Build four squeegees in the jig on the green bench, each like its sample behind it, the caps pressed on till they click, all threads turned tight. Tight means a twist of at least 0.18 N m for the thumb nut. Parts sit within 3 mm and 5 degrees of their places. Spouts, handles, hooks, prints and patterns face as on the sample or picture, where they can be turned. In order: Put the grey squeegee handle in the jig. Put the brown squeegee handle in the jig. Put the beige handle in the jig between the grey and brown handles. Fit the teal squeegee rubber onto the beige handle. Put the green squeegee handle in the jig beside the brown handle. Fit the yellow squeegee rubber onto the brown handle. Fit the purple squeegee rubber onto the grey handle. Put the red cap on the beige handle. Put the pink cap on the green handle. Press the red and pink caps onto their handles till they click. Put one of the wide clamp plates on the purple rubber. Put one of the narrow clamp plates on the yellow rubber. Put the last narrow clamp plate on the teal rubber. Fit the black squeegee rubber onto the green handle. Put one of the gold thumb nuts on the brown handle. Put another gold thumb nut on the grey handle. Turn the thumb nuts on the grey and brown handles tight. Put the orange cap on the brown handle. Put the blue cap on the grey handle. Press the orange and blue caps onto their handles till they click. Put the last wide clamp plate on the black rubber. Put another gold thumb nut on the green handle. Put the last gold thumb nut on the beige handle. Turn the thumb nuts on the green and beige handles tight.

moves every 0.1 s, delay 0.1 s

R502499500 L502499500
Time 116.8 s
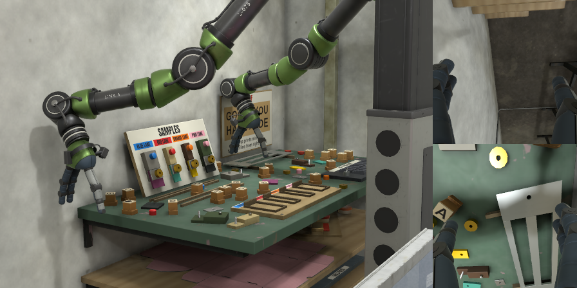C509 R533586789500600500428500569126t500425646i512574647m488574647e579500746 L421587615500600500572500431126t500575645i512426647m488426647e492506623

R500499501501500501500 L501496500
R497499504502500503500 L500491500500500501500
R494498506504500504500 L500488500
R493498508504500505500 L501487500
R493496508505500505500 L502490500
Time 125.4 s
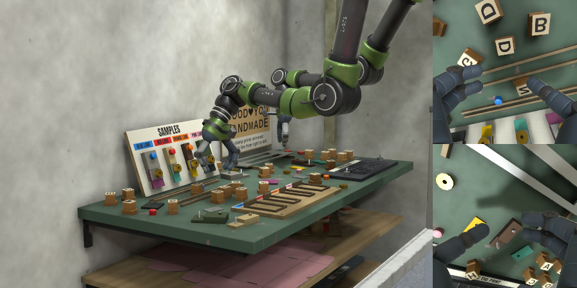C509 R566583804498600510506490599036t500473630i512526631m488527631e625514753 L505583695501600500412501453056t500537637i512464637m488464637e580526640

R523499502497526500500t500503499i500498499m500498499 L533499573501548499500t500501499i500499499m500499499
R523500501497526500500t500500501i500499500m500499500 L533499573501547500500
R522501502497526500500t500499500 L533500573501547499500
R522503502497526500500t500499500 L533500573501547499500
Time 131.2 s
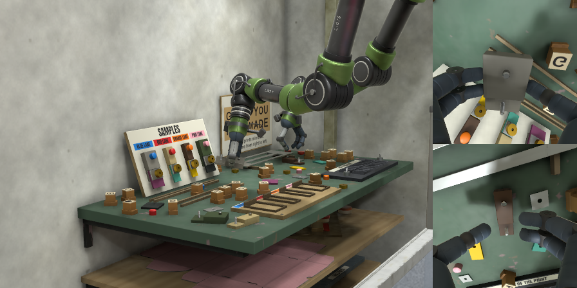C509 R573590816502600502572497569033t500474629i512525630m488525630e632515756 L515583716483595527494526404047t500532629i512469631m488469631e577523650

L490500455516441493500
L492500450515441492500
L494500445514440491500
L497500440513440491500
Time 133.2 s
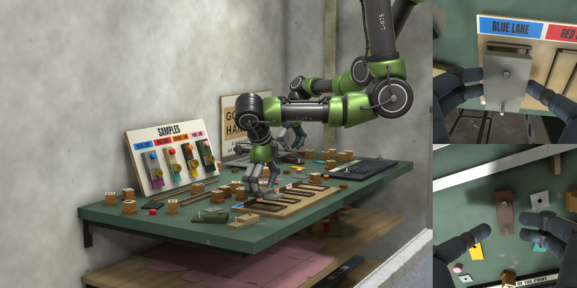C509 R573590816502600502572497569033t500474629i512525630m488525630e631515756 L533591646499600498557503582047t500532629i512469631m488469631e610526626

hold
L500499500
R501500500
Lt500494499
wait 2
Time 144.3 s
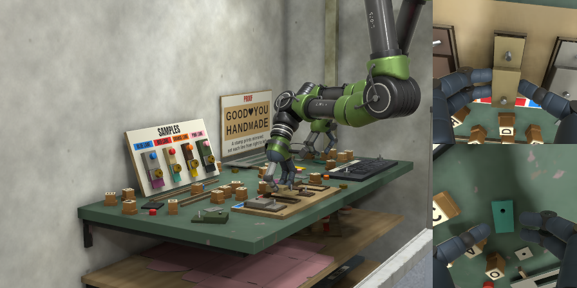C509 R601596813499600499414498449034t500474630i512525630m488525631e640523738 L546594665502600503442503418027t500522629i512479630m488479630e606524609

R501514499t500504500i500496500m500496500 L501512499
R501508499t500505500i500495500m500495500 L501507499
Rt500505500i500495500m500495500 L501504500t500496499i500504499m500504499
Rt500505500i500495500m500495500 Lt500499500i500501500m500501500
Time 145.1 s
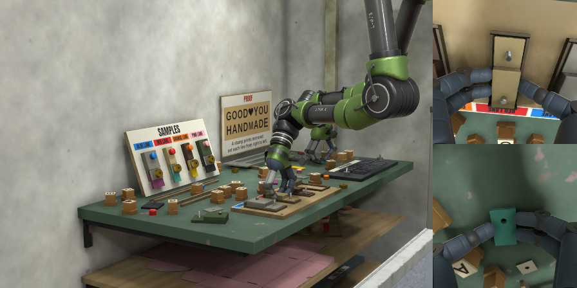C509 R601602812499600499414498449022t500480630i512519631m488519631e639523739 L546598665501600503442503418030t500524629i512478630m488478631e606525610

Rt500506497i500496498m500496497
Ri500496498 Lm500499500
Ri500495498m500495498 L501498499i500499500
L501492499
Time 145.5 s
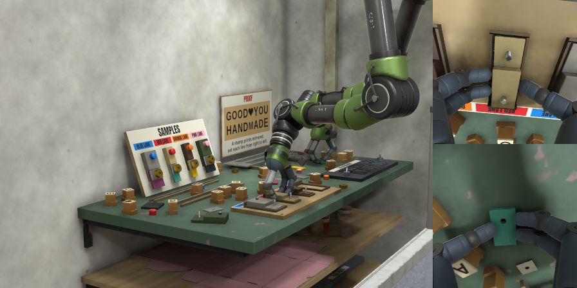C509 R601602813499600499414498449021t500481629i512519630m488519631e639523739 L546599665501600503442503418032t500525629i512476630m488476630e606525610

R501499499 L501484499i500499500m500499500
R501491499 L501472500t500501500
R501481499 L501463500
R500466499 L501462499
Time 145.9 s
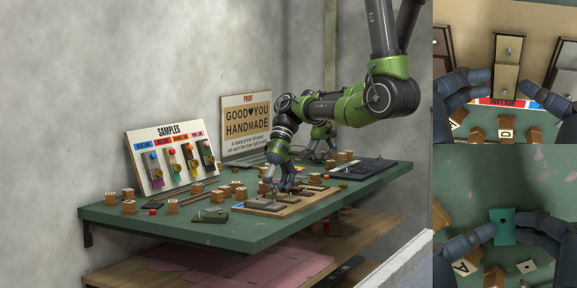C509 R601601813499600499414498449021t500481629i512519630m488518631e639523739 L546593665501600503442503418033t500526629i512475630m488476631e606524609

R501454499 L501468499
R501454499 L501480499
R501460499
R500475499
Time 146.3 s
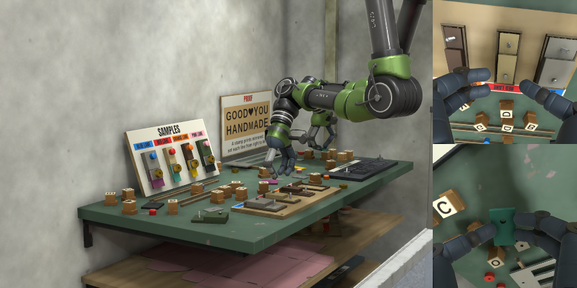C509 R601587812498600500414498449021t500481629i512519630m488518631e641524737 L546583665501600503442503418034t500526629i512475630m488475631e607524608

R500487499
hold
L501499499
L501499499
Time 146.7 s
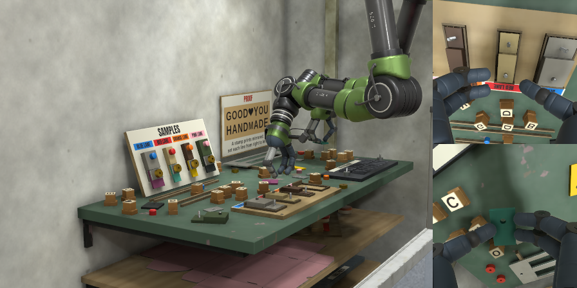C509 R601583812499600499414498449021t500481629i512519630m488518631e641524737 L546583665501600503442503418034t500526629i512475630m488475631e607524608

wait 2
B500501500
B501510501
B502524502
B504538503
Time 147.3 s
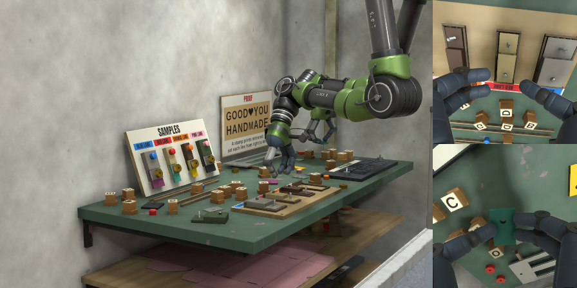C509 R600583812498600499414498449021t500481629i512519630m488518631e640524736 L546583664501600503442503418034t500526629i512475630m488475631e606524607

B504544504
B504541504
B503529503
hold
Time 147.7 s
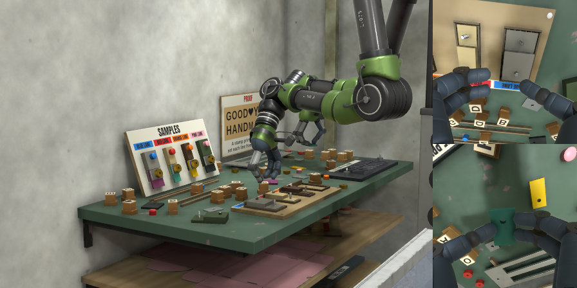C509 R586582797499600500415499448021t500481629i512519630m488518631e628524723 L534583649502600503443504418034t500526629i512475630m488475631e596524594

hold
hold
hold
hold
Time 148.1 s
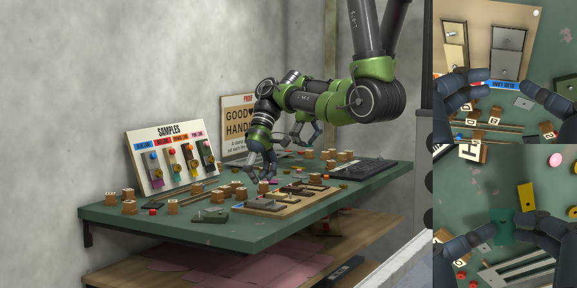C509 R585583796498600499415498448021t500481629i512519630m488518631e626524721 L533583648501600503443503418034t500526629i512475630m488475631e593524591

hold
hold
hold
hold
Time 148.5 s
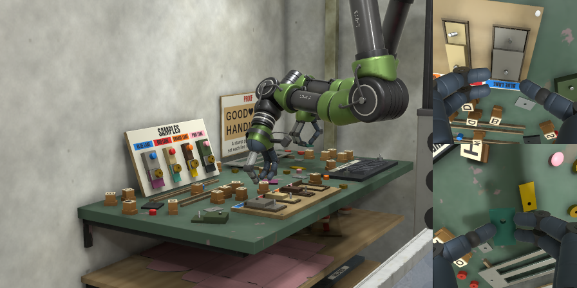C509 R584583796499600499415499448021t500481629i512519630m488518631e626524721 L532583647502600503443504418034t500526629i512475630m488475631e594524592

hold
hold
hold
hold
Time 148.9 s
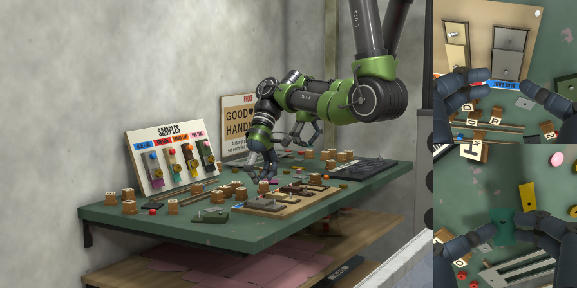C509 R585583796498600499415498448021t500481629i512519630m488518631e626524721 L533583648501600503443503418034t500526629i512475630m488475631e594524591

R499499496501501500500 L498500497t500501500i500499500m500499500
R494499489502508502500 L492500493500497500500t500509503i500491503m500490503
R486499479504517505500 L484500487500494500500t500510505i500490505m500489505
R471499467508529513500 L471500478500489500500
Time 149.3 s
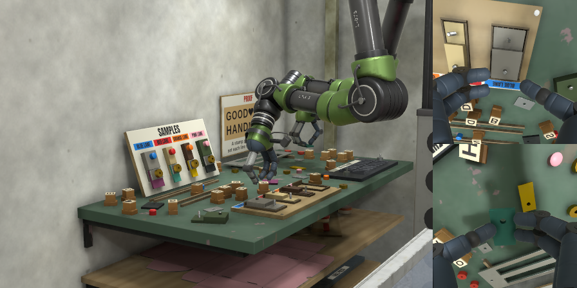C509 R584583795498600500414498450021t500481629i512519630m488518631e626524721 L532583647501600503444503417038t500528630i512473631m488473631e594524592

R458500457510538519500 L458499469500485500500i500496502
R448500449509543525500 L448500461499481500500
R444500443505545528500 L443501456499479500500t500501500
R450500434498545526500 L443505456499479500500
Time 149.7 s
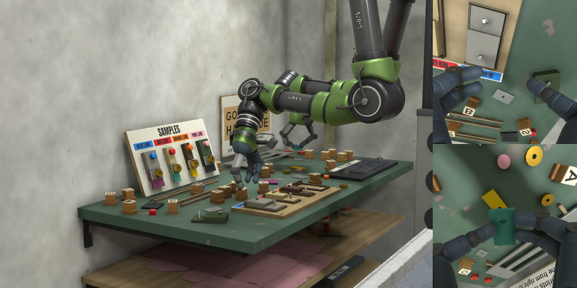C509 R572583784483598514403485483021t500481629i512519630m488518631e628525715 L520583639501600503457504410054t500536634i512465635m488465635e594525599

R458500425491544523500 L448510460499481500500
R468499418485542519500 L462517471499485501500
R476499414481540515500 L478521482499490501500
R483499411479539511500 L492517492
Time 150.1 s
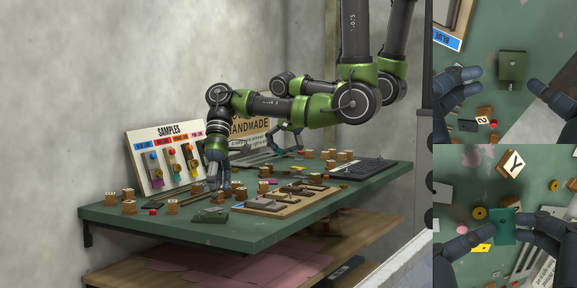C509 R556583762466591523414460532021t500481629i512519630m488518631e632527708 L502586627501600503477504403055t500537634i512465635m488465636e585527608

R489499410477538508500 L498509497
R495500409476537505500
R499500409476537502500
R503499410477537498500
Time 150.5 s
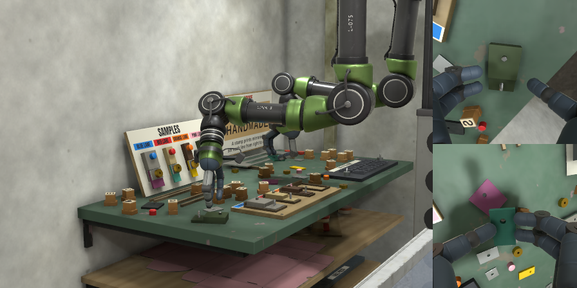C509 R550583733466592518441464572021t500481629i512519630m488518631e639527703 L500590625501600503482503402055t500537634i512465635m488465636e583527609

R506499410477538495500 L501500500
R510499410479539493500
R512499410480540491500
R517499410483542488500
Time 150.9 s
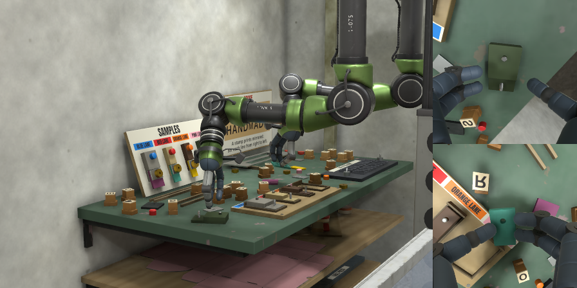C509 R551583704475596508477486596021t500481629i512519630m488518631e646527701 L500590625501600503482503402055t500537634i512465635m488465636e583527609

R520500411486544485500
R518500412490546485500
R513503416494546487500
R507509432496537492500
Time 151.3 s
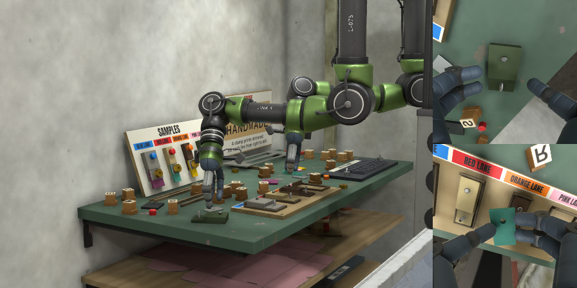C509 R557583676492600502524500597021t500481629i512519630m488518631e651527703 L500590625500600503482503402055t500537634i512465635m488465636e583527609

R502515452497526497500
R500514473498514500500
hold
hold
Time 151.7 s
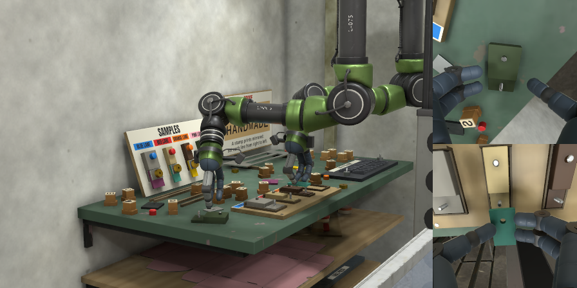C509 R558587658500600501556499583021t500481629i512519630m488518631e648527704 L500590625501600503482503402055t500537634i512465635m488465636e583527609

hold
hold
hold
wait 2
R501500501
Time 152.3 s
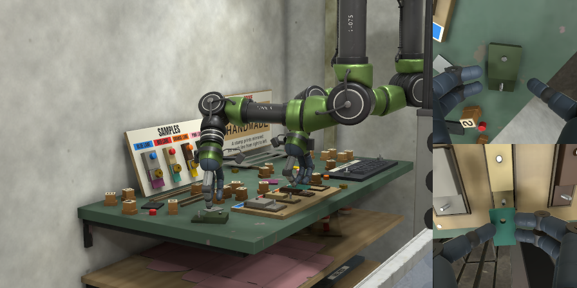C509 R558588657500600500557500582021t500481629i512519630m488518631e648527704 L500590625501600503482503402055t500537634i512465635m488465636e583527609

hold
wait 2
R497501504500498500500 L502510501500501500500
R492502508500497501500 L504521503
R492505508501497501500 L504527503
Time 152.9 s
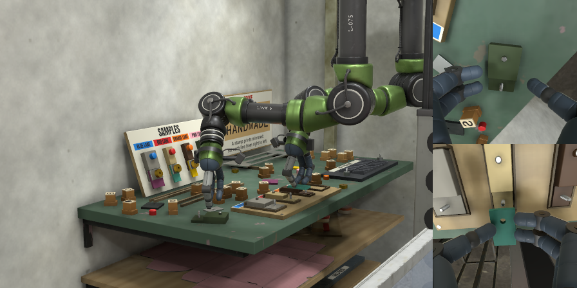C509 R558588657500600500557500582021t500481629i512519630m488518631e648527704 L500591625501600503481503402055t500537634i512465635m488465636e583527609

R496508506 L502525502500501500500
R499510502 L501519501
R501511500 L501513501t500496495i500504495m500504495
R501512500 L501508500t500495495i500505495m500505495
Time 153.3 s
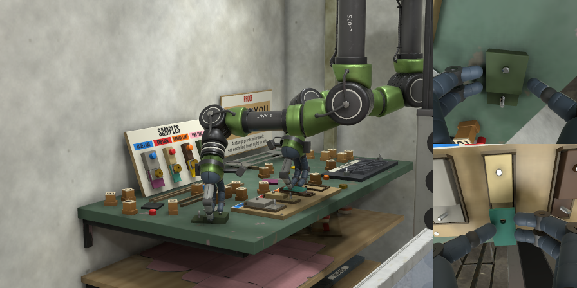C509 R555590659499600501554500584021t500481629i512519630m488518631e646527703 L501599625501600502480503402055t500537634i512465635m488465636e582527610

R501512500 Lt500495496
R501512500 Lt500495499i500504499m500504499
R501511500 L501500500t500499500i500501500m500499500
R501508500 Lt500497499i500503499m500502500
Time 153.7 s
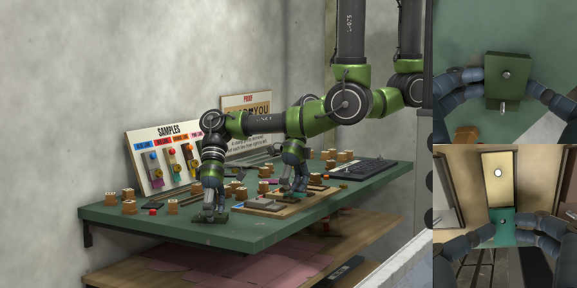C509 R555594659499600501554500584021t500481629i512519630m488518631e646527703 L501601625501600503480503402046t500532630i512469631m488469631e582527610

R501505500t500505498i500496499m500497499 Lt500495498i500505499m500504499
Rt500502499i500499499m500499499 L501495500t500494498
Rt500499500i500501500m500501500 L501488500t500493497i500507498m500505498
R501499500t500497500i500502500m500502500 L501477500m500505498
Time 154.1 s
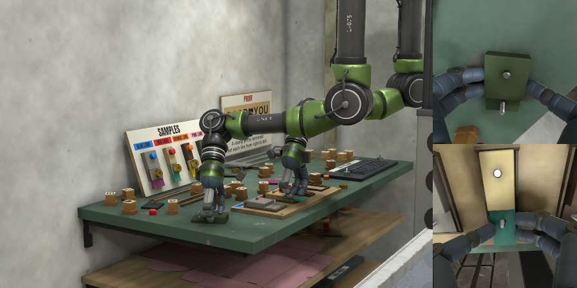C509 R555597659499600501555500584021t500481629i512519631m488519631e646527703 L501601625501600503480503402045t500532629i512470631m488469631e582527610

R501498500t500496500i500504500m500504500 L501468502500498501500
R502492500i500503500m500503500 L499459510502489505500
R502484501t500498500m500503500 L497456522506478509500
R502471506i500501500 L496464539511468513500
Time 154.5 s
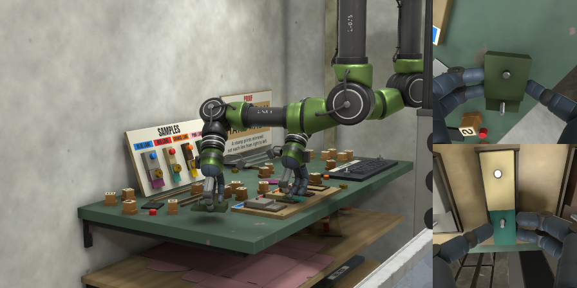C509 R555596659499600501555500584027t500478629i512522631m488522631e646527703 L500592626499600503483503401045t500531629i512470630m488470631e583527609

R503463515500501500500t500499501 L497476554515462515500
R506466536500503500500 L499488564520461515500
R510475558500504499500 L502494568523461513500
R513486575500505499500 L513498567523461507500
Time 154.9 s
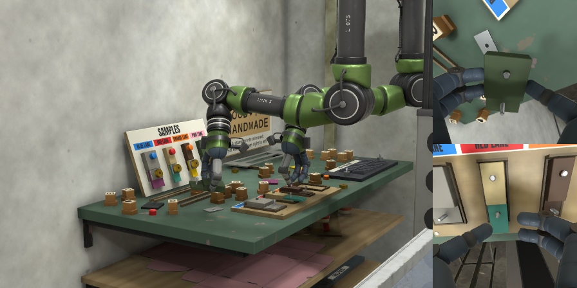C509 R556586664499600501555500583030t500476630i512523631m488523631e649527704 L499583642480597514520518404045t500531629i512470630m488470631e582527609

R514493582500505499500 L526499565523460499500
R514497585501505500500 L539499561521459492500
R514499586501505500500 L546499557520459488500
R514500586501505499500 L552500553518459485500
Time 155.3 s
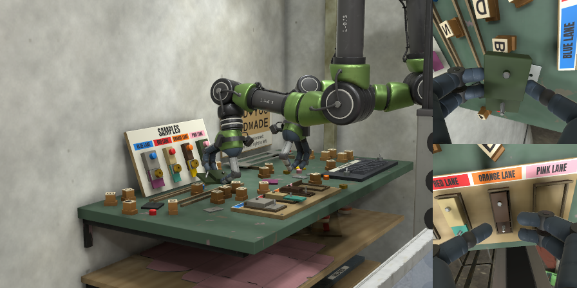C509 R560582689500600500560500580030t500476630i512523631m488523631e657526701 L504583664467591525557540429045t500531629i512470630m488470631e581527609

R514500587501505499500 L556500550516459482500
R514500587502505499500 L559500546513459480500
R514500587502504499500 L562499543511459479500
R514500587502504499500 L564499539508459478500
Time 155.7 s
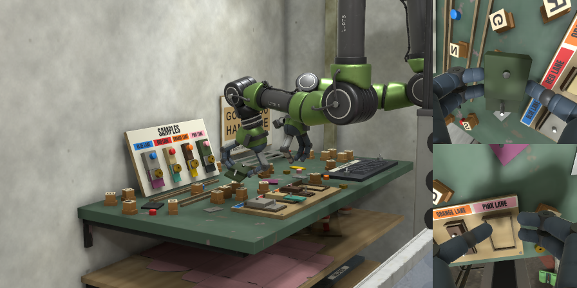C509 R564582717500600500564500576030t500476630i512523631m488523631e655526696 L522582680471592527588537470045t500531629i512470630m488470631e582527608

R513499588501505499500 L566499536505458477500
R514499588501505499500 L568500531501457477500
R514499588501505499500 L569500527498456478500
R514499587501505499500 L568499522494455480500
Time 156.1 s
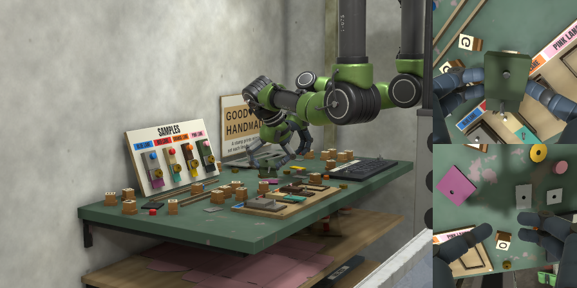C509 R569582745501600500568499573030t500476630i512523631m488523631e644527700 L542582692481596520597515516045t500531629i512470630m488470631e583527605

R514500587501505499500 L565500519491455483500
R513503585501505499500 L559506518490455486500
R512507579502505499500 L551513518491458490500
R509516558 L535519514494468494500
